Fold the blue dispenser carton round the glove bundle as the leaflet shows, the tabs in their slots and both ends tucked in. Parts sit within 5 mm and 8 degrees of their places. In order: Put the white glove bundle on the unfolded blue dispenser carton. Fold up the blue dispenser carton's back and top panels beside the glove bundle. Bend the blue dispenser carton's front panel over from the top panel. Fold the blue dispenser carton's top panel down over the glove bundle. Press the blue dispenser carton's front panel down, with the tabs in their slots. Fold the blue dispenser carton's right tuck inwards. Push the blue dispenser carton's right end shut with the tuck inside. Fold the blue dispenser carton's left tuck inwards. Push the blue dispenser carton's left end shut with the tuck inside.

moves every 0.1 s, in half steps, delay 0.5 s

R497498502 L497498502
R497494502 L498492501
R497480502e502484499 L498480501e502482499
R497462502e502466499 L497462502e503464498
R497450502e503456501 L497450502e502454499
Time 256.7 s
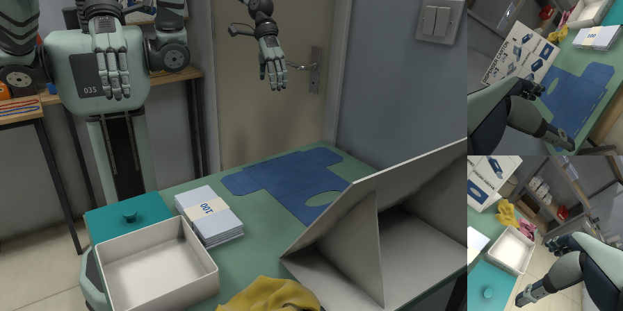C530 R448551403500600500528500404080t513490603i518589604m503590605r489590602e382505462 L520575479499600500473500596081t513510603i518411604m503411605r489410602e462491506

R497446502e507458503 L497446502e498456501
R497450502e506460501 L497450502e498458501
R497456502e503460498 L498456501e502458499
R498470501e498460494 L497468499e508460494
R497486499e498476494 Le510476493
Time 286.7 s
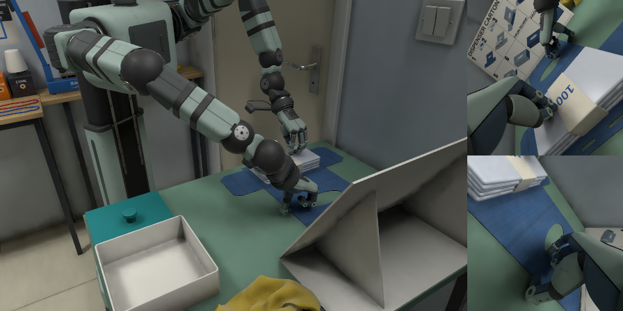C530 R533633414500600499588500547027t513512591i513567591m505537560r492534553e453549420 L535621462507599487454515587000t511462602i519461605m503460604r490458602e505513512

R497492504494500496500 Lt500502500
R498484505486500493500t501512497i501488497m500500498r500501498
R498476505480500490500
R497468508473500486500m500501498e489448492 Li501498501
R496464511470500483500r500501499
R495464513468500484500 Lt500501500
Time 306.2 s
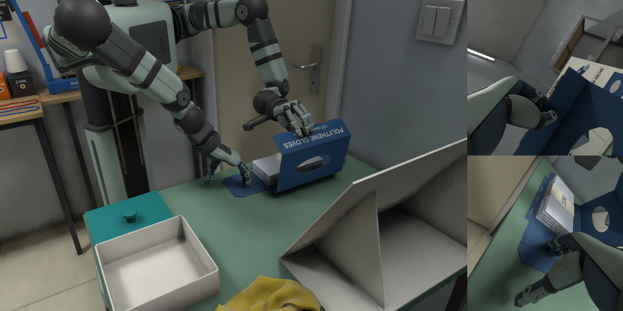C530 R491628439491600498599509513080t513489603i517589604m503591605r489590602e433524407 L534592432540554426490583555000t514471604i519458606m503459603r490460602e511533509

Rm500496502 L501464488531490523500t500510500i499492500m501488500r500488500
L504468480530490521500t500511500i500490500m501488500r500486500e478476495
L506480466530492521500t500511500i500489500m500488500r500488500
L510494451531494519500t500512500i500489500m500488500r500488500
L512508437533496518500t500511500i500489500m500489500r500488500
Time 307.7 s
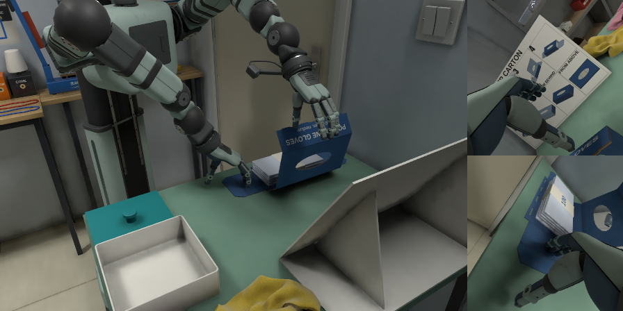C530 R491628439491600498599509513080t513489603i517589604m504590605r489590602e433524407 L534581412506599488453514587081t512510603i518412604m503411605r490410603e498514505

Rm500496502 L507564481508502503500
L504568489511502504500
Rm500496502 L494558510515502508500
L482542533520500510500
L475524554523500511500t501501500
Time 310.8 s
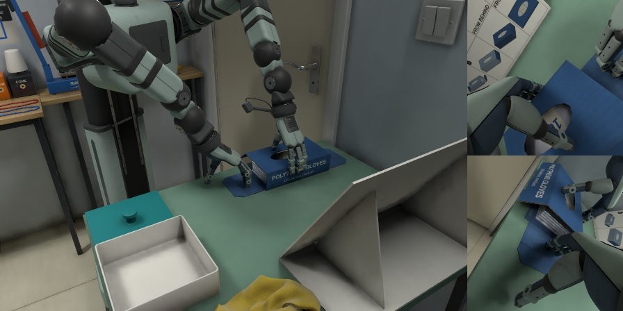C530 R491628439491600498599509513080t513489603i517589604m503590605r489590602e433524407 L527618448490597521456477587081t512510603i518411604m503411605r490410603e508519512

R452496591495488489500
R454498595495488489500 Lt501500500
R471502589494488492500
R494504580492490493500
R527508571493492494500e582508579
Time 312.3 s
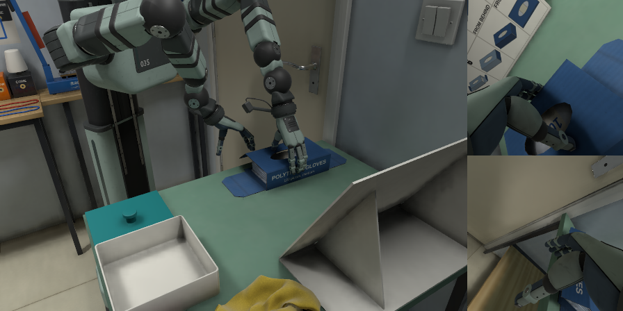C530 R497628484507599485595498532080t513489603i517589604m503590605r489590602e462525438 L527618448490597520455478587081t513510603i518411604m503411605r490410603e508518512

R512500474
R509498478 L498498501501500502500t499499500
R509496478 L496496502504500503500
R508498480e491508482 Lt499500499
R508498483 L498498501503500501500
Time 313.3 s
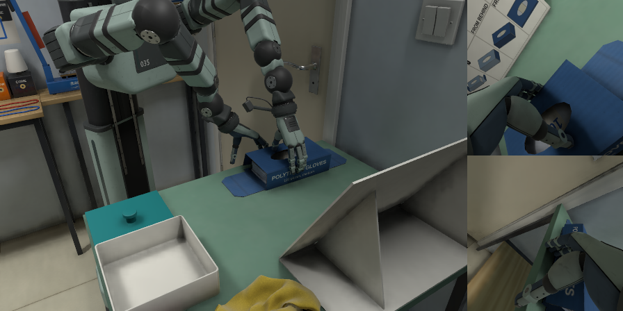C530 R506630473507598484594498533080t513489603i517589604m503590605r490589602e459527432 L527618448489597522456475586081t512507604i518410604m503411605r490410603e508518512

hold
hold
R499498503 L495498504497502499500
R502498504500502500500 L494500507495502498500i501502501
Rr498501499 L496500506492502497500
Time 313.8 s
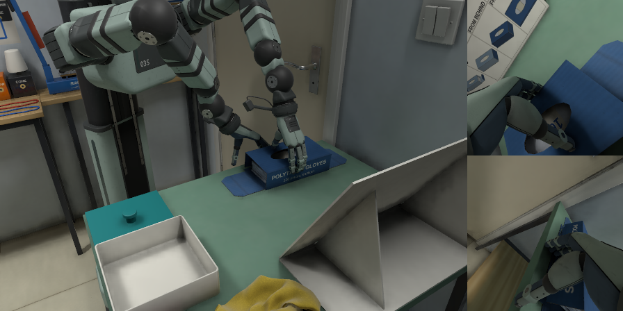C530 R507630471507598484594498533080t513489603i517589604m503590605r490590602e458527431 L526617448488596525456472585081t512511603i517410604m503411605r490410603e507519511

L496502506491500495500
Rr498500499 L497502504493500494500
Rr499500499 L497502504494500496500
L497504504494500496500
L497502504492500497500i499502501
L497502504
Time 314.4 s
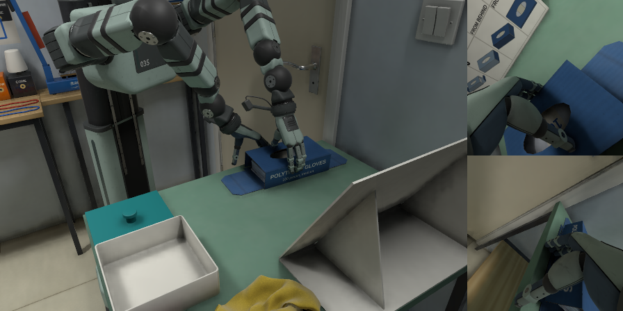C530 R508630471507598484595498532080t513489603i517589604m503590605r490590603e459527431 L526618448489597522457476587081t512511603i518410604m503411605r490410603e508518512

hold
hold
hold
L497502504t501499501
R500500500499502498500 L496502506
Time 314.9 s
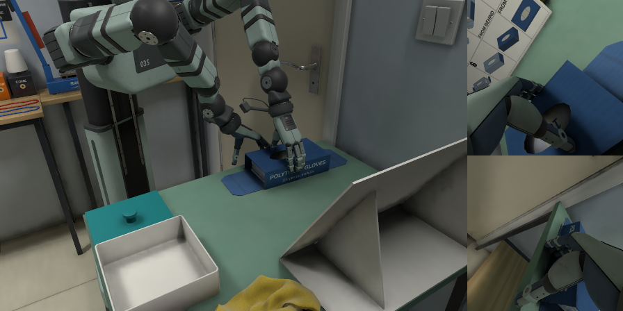C530 R508630471507598484595498532080t513489603i517589604m503590605r489590602e459527431 L526618448493599515456483588081t512511603i518411604m503411605r490410603e509517514

R502500499499504498500
R502500499500504500500r499501501
R503498501500504500500 Li500502501
L497504504
R502500499
hold
Rr497502499
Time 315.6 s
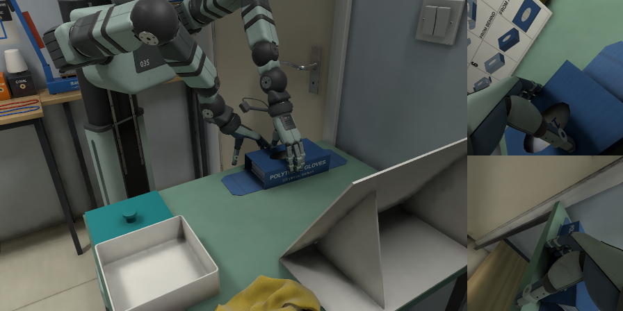C530 R508630471508598484595498531080t513489603i517589604m503590605r490590602e459527431 L526618449493599514456484588081t513510603i518411604m503411605r490410603e509517514

hold
L496502506i500503501
R501500497r497503499
L495504509i500504501
Rr496503499
hold
R502498495
Rr495503499 Li500504502
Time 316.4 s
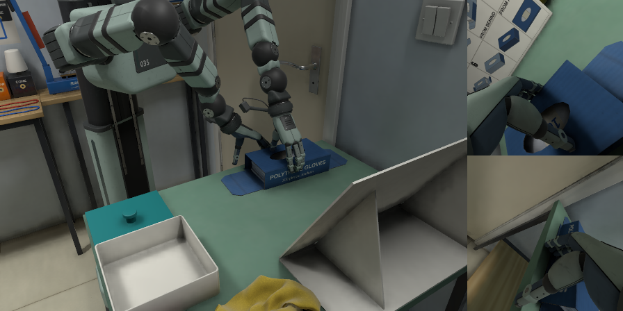C530 R508630471508598484595498530080t513489603i517589604m503590605r491589603e459527432 L526618449493599514456484588081t513510603i518410604m503411605r490410603e509517515

hold
Rr494503499
R502500499 L497502504i499505502
R500498500 L498500501
R497498504r494503499 L501498497
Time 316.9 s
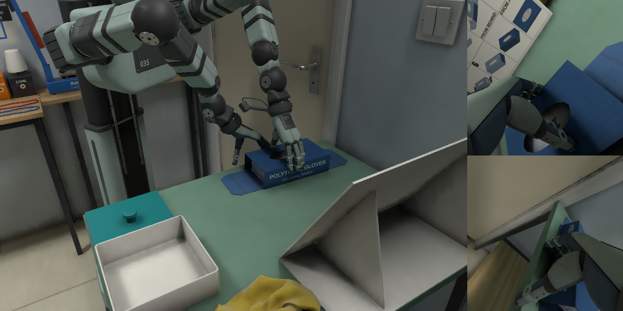C530 R508630471507598484595498530080t513489603i517589604m503590605r491590602e459527432 L526618449493599514456485588081t512510603i518410604m503410605r490410603e509517515

R494496507 L502494495t502500500
R490490511 L503488496
R484484514 L505478497t500501500
R480482518r500499500 L508472498i500499500
R476482520r503498501 L508470498t499500500i500496499
R475482518r504498501 L508474498i500495499
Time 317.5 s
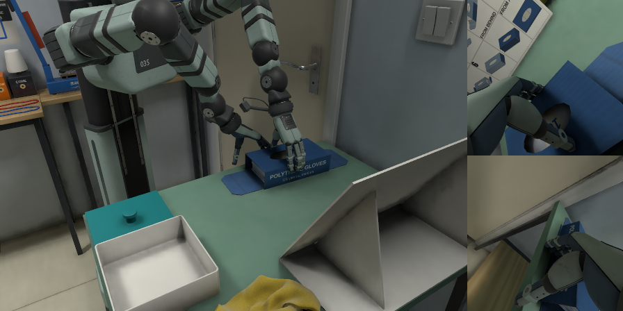C530 R508630472507598484595498530080t513489603i517589604m503590605r488591602e459527432 L526618449493599514456484588081t513510603i518412605m503410605r490410602e509517515

R481484516 L508478498
R488490508r502499500 L504486498
L500494500
hold
hold
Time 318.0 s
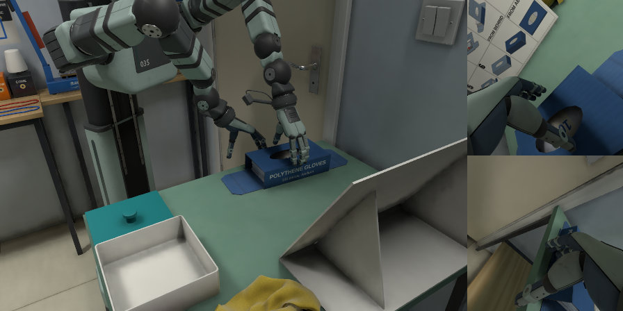C530 R503626476507598484596498529080t513489603i517589604m503590605r487591602e459524434 L528612448493599515456484588081t513511603i517413605m503410605r490410602e508514515

Rm500499500
Ri499500500m500485499r500493501
Ri497500500m501460488r500472498
Ri496500500m501454471r501450479
Rm502465461r502453458
Ri498500500m501484469r502473460
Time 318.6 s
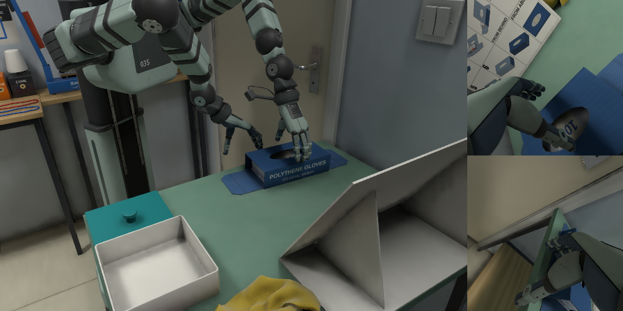C530 R501624477507598484596498529080t513489603i517589604m503590605r489590602e459522435 L529610447493599515456484588081t513511603i517411604m503410605r490410602e508513516

hold
Rr501499492
Rr500500495
Lm500501500
Rr500501498 Li499500500m500515499r500507501
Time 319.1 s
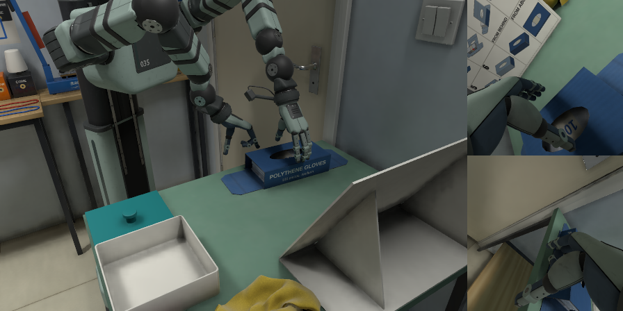C530 R502624477507598484596498529062t513489603i514589604m504539572r491535573e459522435 L529610447493599515456484588081t513511603i517411604m503410605r490410602e508513516

Li497500500m500537489r500530497
Li496500500m501548469r501552476
Lm502535462r502545459
Lm501517472r502525458
Li499500500m501504488r501506475
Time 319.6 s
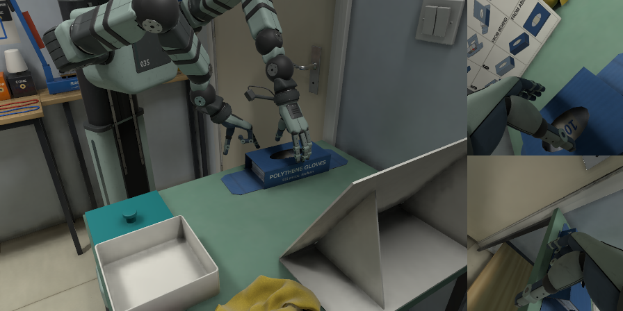C530 R502624477507598484596498529061t513489603i513589604m505536563r491533556e459522435 L529610447493599515456484588081t513511603i517411604m503411605r490410603e508513516

Lm501502494
Lm500500496r500500497
R495498498t500503501i500497501 L500498504500496500500m500500497
R489498490502500499500t500507501i500493501 L504498509499490498500
R484496485503498501500t500509499i500490498 L506498513499482498500
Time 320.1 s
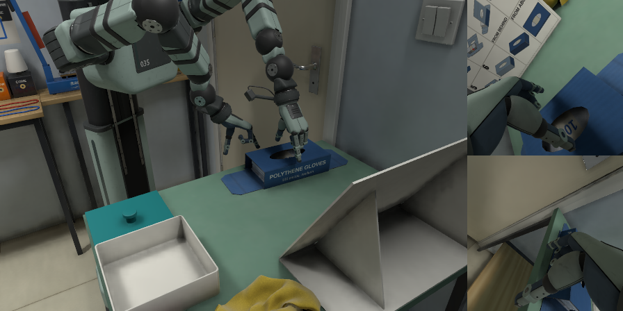C530 R502624477507598484596498529061t513489603i513589604m505536563r492534556e459522435 L529610447493599515456484588061t513510603i513411604m505463567r492466561e508513516

R481496483504498500500t499510494i499490493 L508500516500476500500
R480496481504498500500t499511489i499491489 L511498519499474498500
R479496479t500511488i500491489 L514498520499472498500
R479496475504496500500t501511491i501491493 L515498522499472498500
R478498473t501510496i501490497 L513498523499470498500
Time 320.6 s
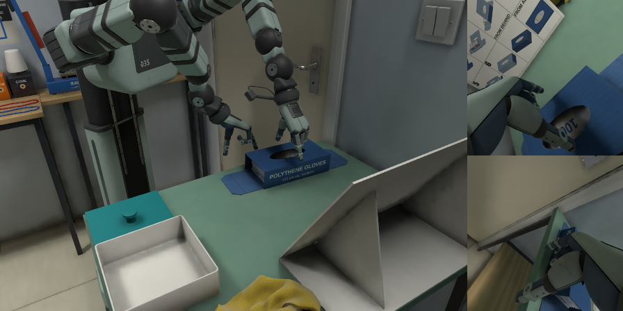C530 R500624476507599485595497530053t513494604i513583605m505536563r492534556e458522434 L530610448493599514452484586061t513510603i513411604m505463563r492467556e508513516

R478498468504496500500t501508499i501494500 L512498521499470498500
R480500467506496499500t500505499i501495499m500500499r500500499 L512500521499470498500
R483500468506496499500t499499500i500499500m500501500e455516451 L512500521500472500500
R486502465504496500500t500501500i500498500m500501500 L512498521500470500500
R490504465504496500500m500500501 L512498521499470498500
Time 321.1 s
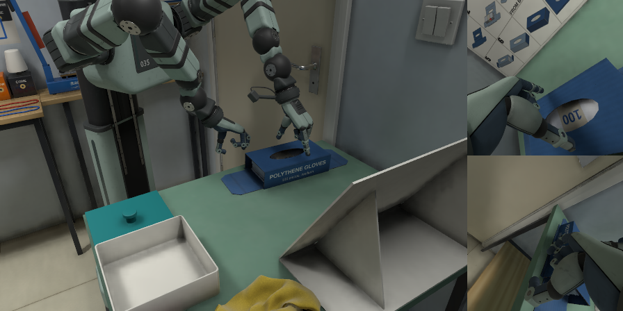C530 R495623469507599488595497532027t514511591i513567592m505536563r492534556e452521425 L534610453490599511432485571061t513510603i513411604m505463563r492467556e508512517

R492506464506496499500t500502499i500498499r500500501 L513498523499472498500
R496508464506498499500t501508497i502490496m500499498r500500499 L513500523499472498500
R500510462504498500500t500501500i500499500m500500499r500500501 L515500522499470498500
R500510462504496500500i500502501 L515498522499470498500
R503510463504496500500i499505502m500500501r500500501 L513498523499470498500
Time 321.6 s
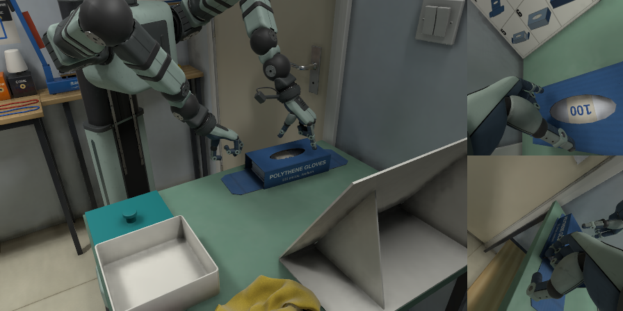C530 R491624460508599493594495535020t514517591i514561592m505537562r492534555e441523413 L537610458488599508414486550061t513510603i513411604m505463563r492467556e508511518

R503510465504496500500 L512500521499472498500
R502508468504496500500 L512502521500474500500
R502508472504498500500 L511504519500476500500
R502506477 L508508516499480498500
R500506478502498499500 L503514512499488498500
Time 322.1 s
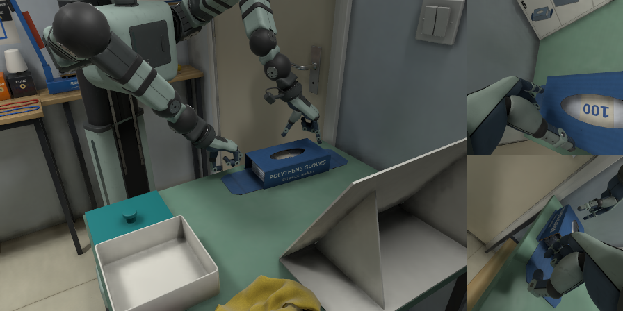C530 R491626450508600498592493538015t514520590i514559591m505537562r492534556e432526406 L541610464488599503404487525061t513510603i513411604m505463563r492467556e508512517

R500506478504498498500 L502516508500494500500
R501504484 L502512504
hold
hold
hold
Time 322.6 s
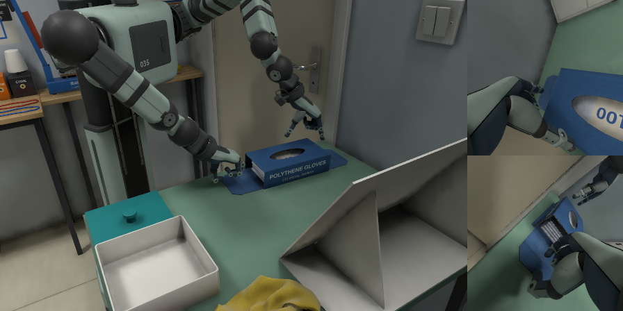C530 R492629442508600502591492540016t514519591i514560592m505536562r492534556e428529403 L544612468488599500401488504061t513510603i513411604m505463563r492467556e509514516

hold
R501502502499498503500 L499506503500498500500
R504508503498498505500 L501514502
R505512506498500505500 L503516501
R505512506498500505500 L503514501
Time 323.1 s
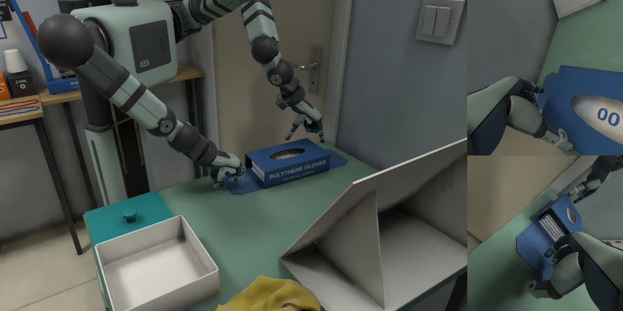C530 R493630439508600503591491540016t514519591i514560592m505536562r492534556e426530402 L545614468488599500401488502061t513510603i513411604m505463563r492467556e509516515

R504510505498500505500 L499510503
R504508505 L499508503
R504506505 L499506503
R505506506498500501500 L499508503
R508504507
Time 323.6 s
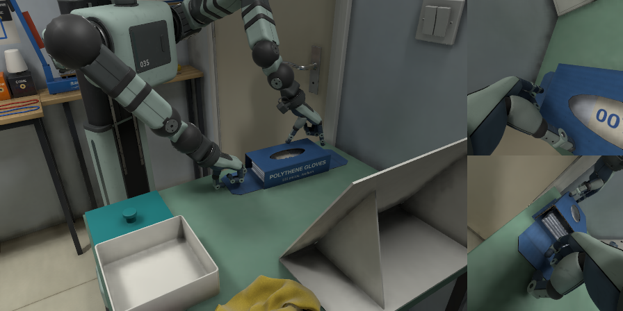C530 R493632439505600503591494541016t514519591i514560592m505536562r492534556e429531403 L545617468488599500401488501061t513510603i513411604m505463563r492467556e509518514

R507504506i499503502
R507502506
R507500506
R507498506i499504502
R504494505501500497500t500502499i499504502 L497506504
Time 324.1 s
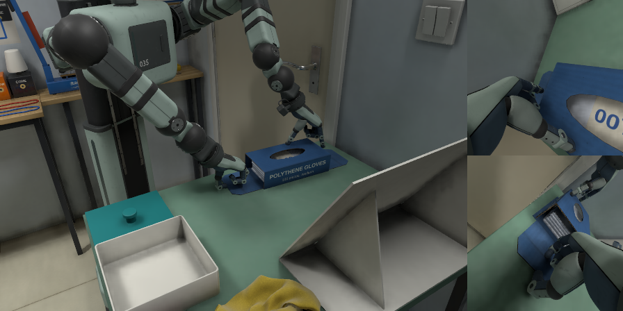C530 R495633440503600501591497541016t514519590i514558590m505536562r492534556e432531404 L545618468488599500401488501062t512511603i513411604m505463563r492467556e510519514

R504490505502500495500i499504502 Lt502498501
R504486505504500494500t501503498
R505484506505498491500i500499500
R508482507505498487500i501498499 Lt503498501
R508480507507500481500t501504498
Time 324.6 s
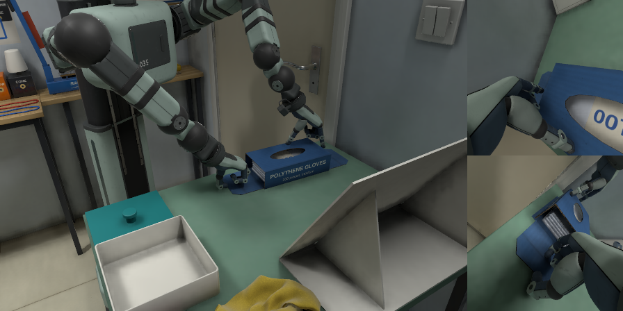C530 R495632440503600501591497541018t514517592i514559591m505536562r492534556e433531405 L545618468487599500401487501062t511511603i513411604m505463563r492467556e510519514

R510478506508500480500i500499499 Lt504499501
R511480508510500480500t501505498 Lt505499501
R513480509509500478500t501506499
R513480509509500478500t501505499 Lt506499501
R513482509509500478500 Lt506499501
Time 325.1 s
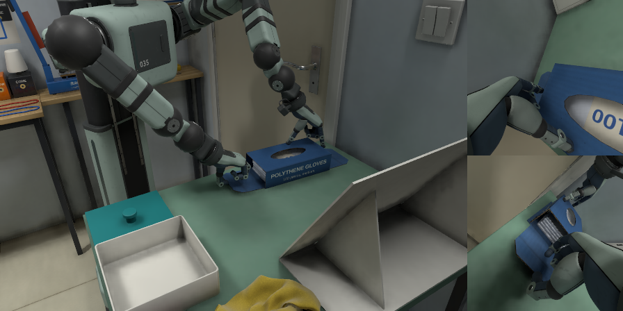C530 R496629440511599505590488541019t514517591i514561592m505536562r492534556e430531403 L545618468487599500401487501060t511510603i513411604m505463563r492467556e510519514

R512486507508500481500e485532492
R507490506506500484500t500502500 Lt506499501
R496494500
R482502495500500500500t500500501
R473512490497500508500t500499501
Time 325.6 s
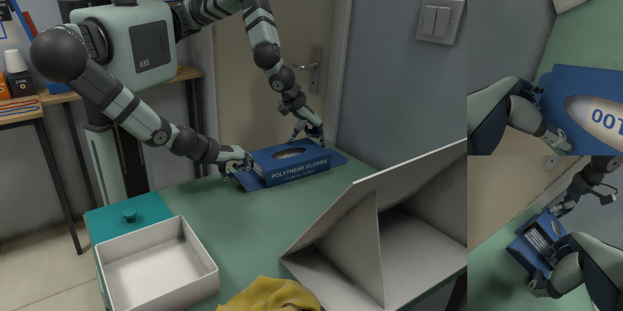C530 R499624442529595514586468539015t514521589i514560592m505536562r492534556e423536400 L546618468487599500401487501061t511511603i513411604m505463563r492467556e510519514

R473520489495500509500
R479524492496500506500t499498500 Lt505498501
R485526496
R493522499499500503500 Lt504497501
R498516501500500504500t500499500
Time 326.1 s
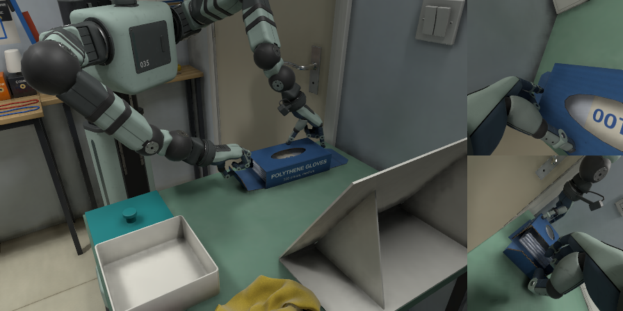C530 R499623442536592517584460538014t514522590i514560592m505536562r492534556e419540398 L546618468487599500401487501062t513511603i513411604m505463563r492467556e510519514

R501510502
hold
hold
Lt504496501
hold
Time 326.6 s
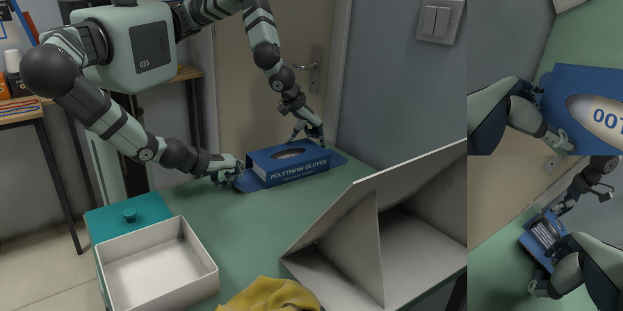C530 R494630440532594515585465539016t514520590i514560592m505536562r492534556e418541397 L545618468487599500401487501062t513511603i513411604m505463563r492467556e510519514

hold
hold
R500500500t500499501
Lt503496502
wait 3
R508498503499498498500t501504500i501496500
R515498504500498496500t501505500i501495500 Lt503495501
R516498506502498495500i501495500
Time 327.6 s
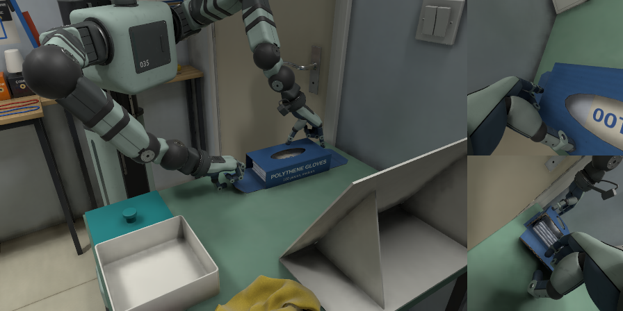C530 R495630440531594515586466539016t514519591i514560592m505536562r492534556e419542398 L545618468487599500401487501061t513511603i513411604m505463563r492467556e510519514

R514498507503498492500i500495500
R510498506503500492500i500495500
R507498506502500495500t500502499i500495500
R504498503t500503499i501495500
R499496503502500499500t500498500i501495500
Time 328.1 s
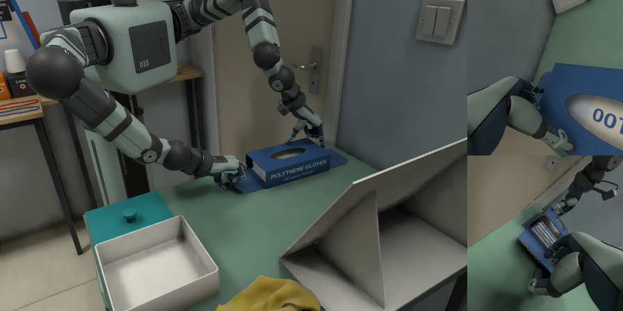C530 R497630440532593515585464539011t515522591i515556592m505536562r492534556e420542398 L545618468487599500401487501061t513511603i513411604m505463563r492467556e510519514

R496496500i501495500 Lt504496500
R496498500i500495500
Rt500500499 Lt504497500
Rt500506498i500496497m500500499r500500499
R501498502498500501500t500502500i500498500m500501500r500500499 Lt505497501
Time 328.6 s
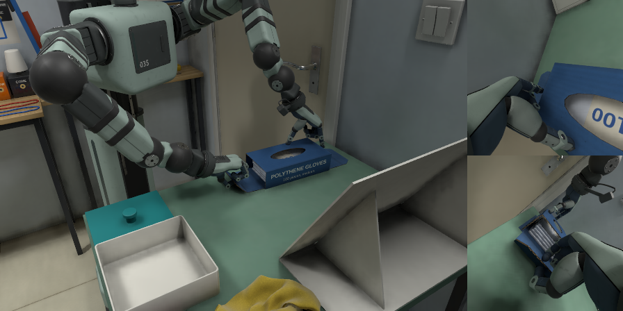C530 R499630441536592517583460539005t515525590i515549592m505536562r492534556e421545398 L545618468487599500401487501060t513510603i513411604m505463563r492467556e510519514

Rt500502500i500498500r500499500 Lt505496501
R501496502499500503500t500505498i501495498m500500499r500500499 Lt504496501
R504494503498500505500t501513494i503488492m500500497r500500498
R504492503496500506500t502517491i504485488
R504492505495500509500t502515492m500500497r500500498
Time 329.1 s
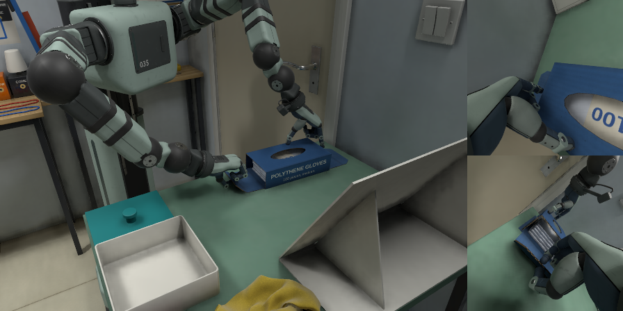C530 R498630441536591518583460539002t515525590i516543591m505536562r492534555e420545398 L545618468487599500401487501060t513510602i513411604m505463563r492467556e510519514

R504490505494500512500t502516492i504485487m500500497r500500498
R510486506493500514500r500500498
R513482509492500517500m500500497r500500498 Lt502496501
R518478509492500520500r500500498
R523474511490500520500
